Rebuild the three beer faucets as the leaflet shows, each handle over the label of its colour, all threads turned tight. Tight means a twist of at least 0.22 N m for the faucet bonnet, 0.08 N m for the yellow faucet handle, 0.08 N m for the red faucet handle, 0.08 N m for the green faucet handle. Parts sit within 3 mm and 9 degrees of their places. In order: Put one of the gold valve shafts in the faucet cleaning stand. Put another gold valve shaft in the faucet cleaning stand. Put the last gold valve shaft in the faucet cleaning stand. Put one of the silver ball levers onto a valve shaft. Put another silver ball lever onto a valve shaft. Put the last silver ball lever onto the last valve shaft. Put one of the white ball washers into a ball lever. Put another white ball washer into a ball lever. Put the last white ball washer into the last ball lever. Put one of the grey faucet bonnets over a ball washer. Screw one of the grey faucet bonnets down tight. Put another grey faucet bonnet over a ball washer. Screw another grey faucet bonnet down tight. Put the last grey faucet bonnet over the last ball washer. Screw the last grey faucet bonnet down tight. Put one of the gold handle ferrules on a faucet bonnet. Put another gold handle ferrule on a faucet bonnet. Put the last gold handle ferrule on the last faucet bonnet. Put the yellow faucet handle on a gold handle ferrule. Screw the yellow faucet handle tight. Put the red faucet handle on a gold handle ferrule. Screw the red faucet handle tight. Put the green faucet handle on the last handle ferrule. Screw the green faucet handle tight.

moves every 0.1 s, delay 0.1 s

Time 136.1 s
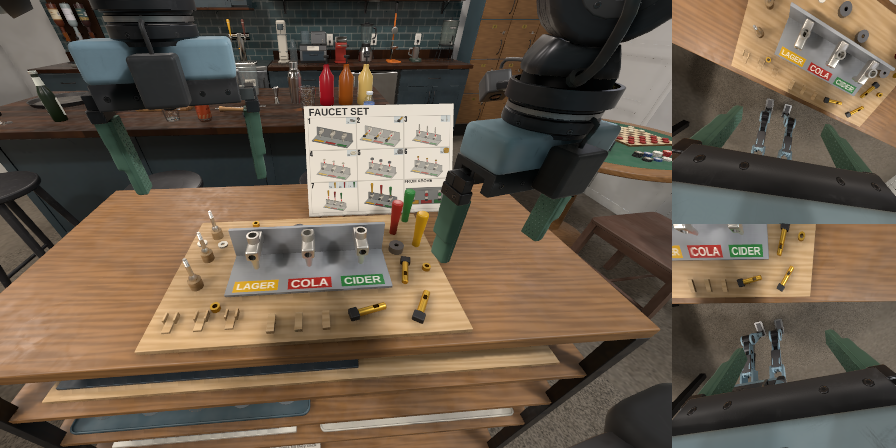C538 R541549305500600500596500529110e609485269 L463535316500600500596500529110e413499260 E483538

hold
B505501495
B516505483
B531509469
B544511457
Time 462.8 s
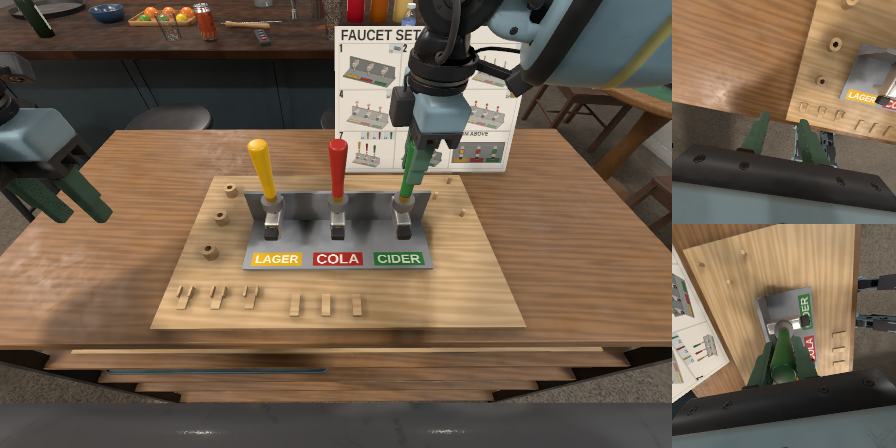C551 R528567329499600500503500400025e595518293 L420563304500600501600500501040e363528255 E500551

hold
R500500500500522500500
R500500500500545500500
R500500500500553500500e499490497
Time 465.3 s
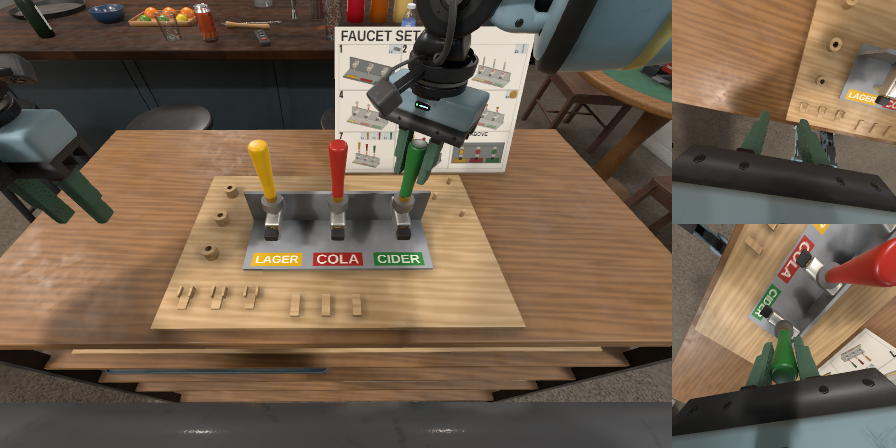C551 R528567329499600500422499562028e594508290 L420563304500600501600500501040e363528256 E500551

hold
R500498500
R500490500
R500480500
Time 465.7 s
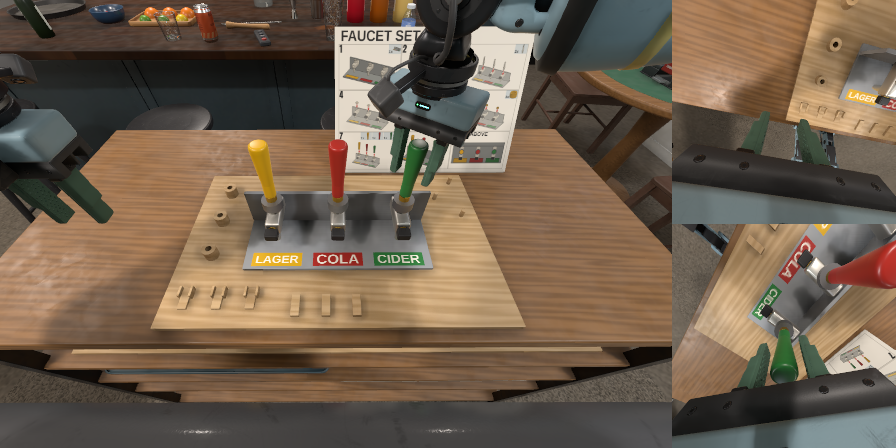C551 R528567329499600500421499561041e594508290 L420563304500600501600500501040e363528256 E500551

R500468499
R501460499
R506464494500498500500
R513474486500496500509
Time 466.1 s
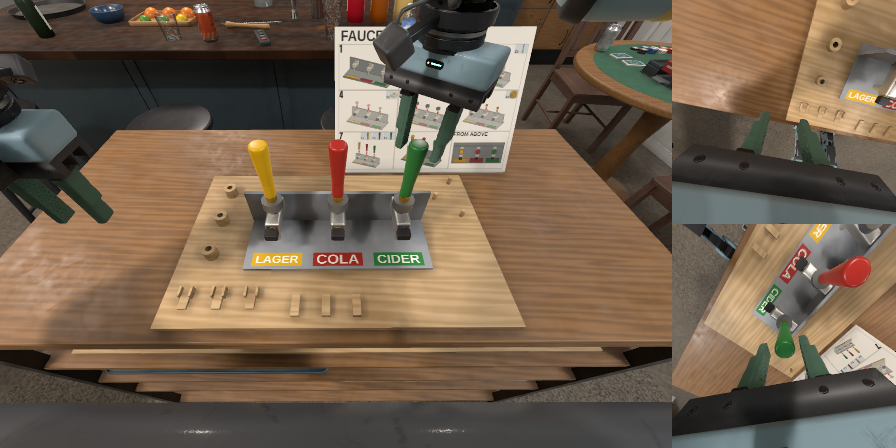C551 R528554329499600500421499561041e593503288 L420563304500600501600500501040e363528256 E500551

R526486475500492500500
R536496466500489500500
R541500461500488500500
R541500460499488500500e543508469
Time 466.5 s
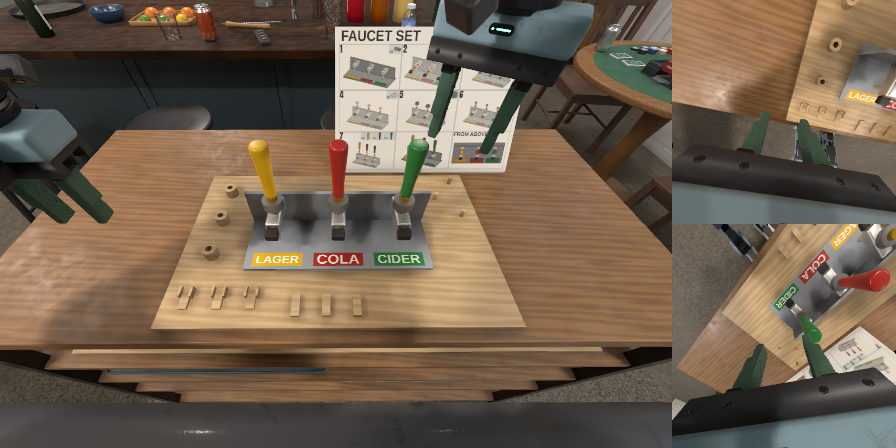C551 R538546319499600501414499552050e605502280 L420563304501600501600499501040e363528255 E500551

R537500463499489500500e538509469
R531501468499491500500e531510473
R522501477499493500500
R514500487500496499500
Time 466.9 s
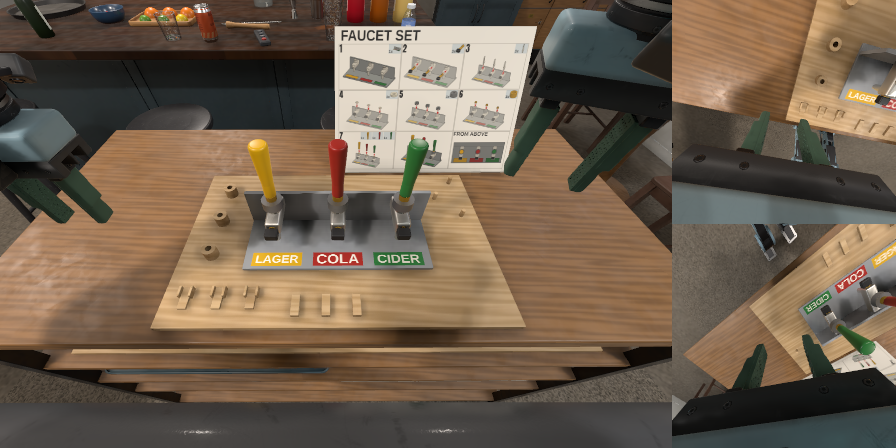C551 R553546304498600501408498539050e622506267 L420563304501600501600499501040e363528255 E500551

R506500495
hold
R500500500499500500500
hold
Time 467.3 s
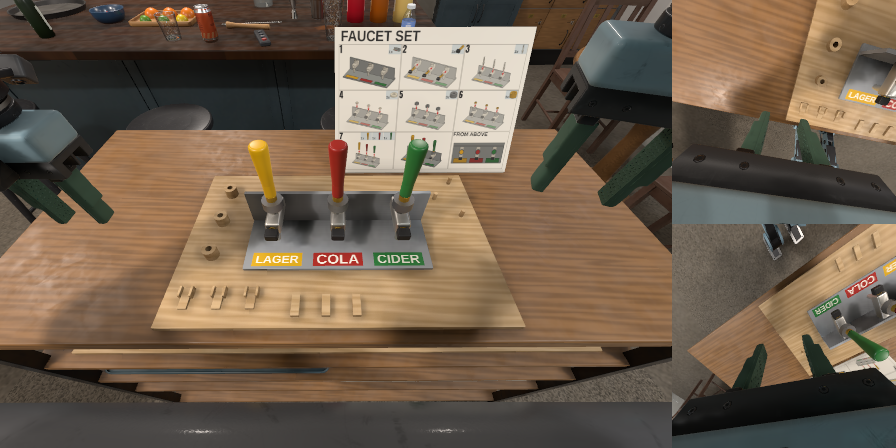C551 R558547299499600501406499534050e625507264 L420563305500600501600500501040e363528256 E500551

hold
hold
hold
hold
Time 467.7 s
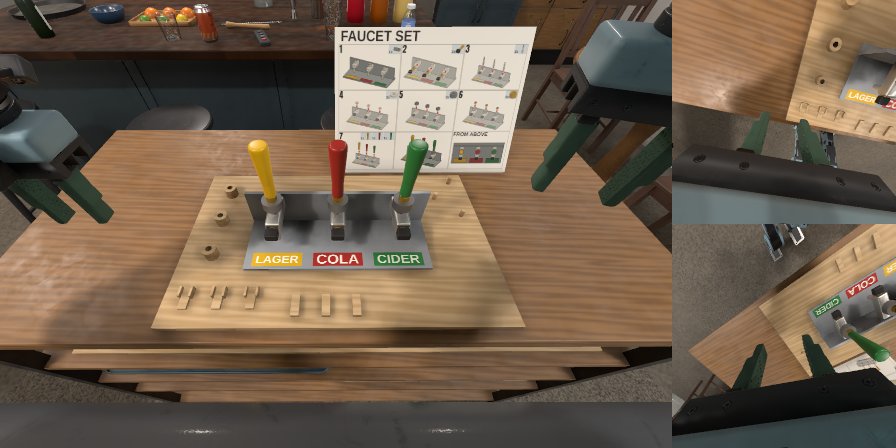C551 R558547299499600500406499534050e625507264 L420563305500600501600500501040e363528256 E500551

hold
hold
hold
hold
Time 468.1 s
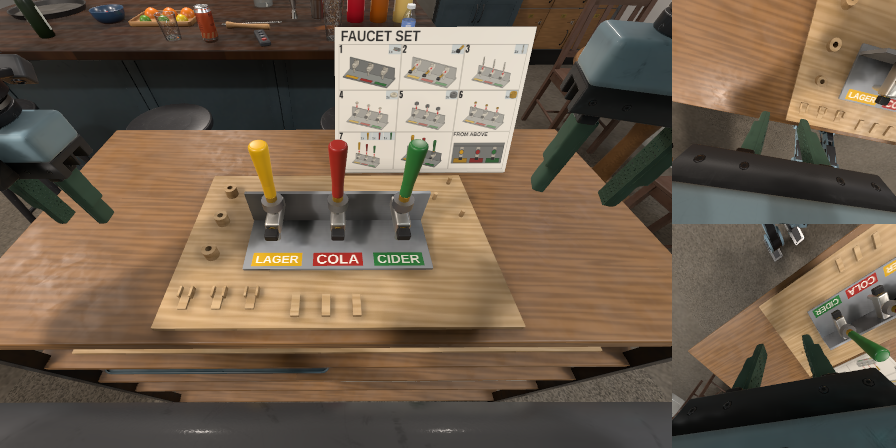C551 R558547299499600500406499534050e625507264 L420563305500600501600500501040e363528256 E500551

hold
hold
hold
hold
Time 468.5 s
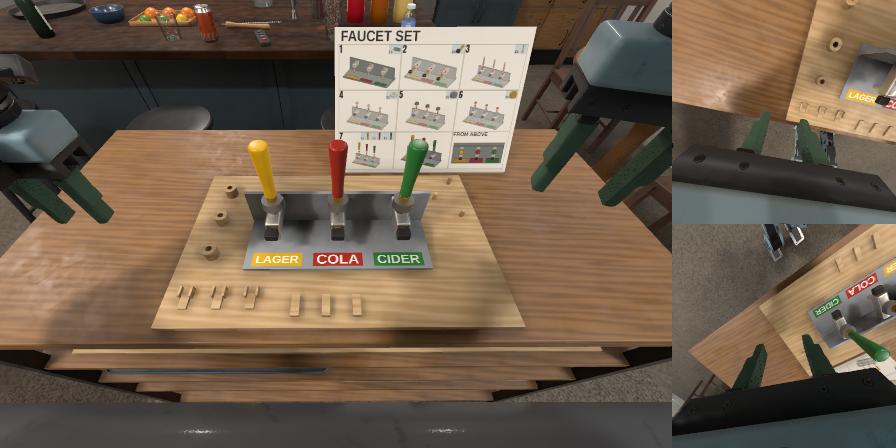C551 R558547299499600500406499534050e625507264 L420563305500600501600500501040e363528256 E500551

done
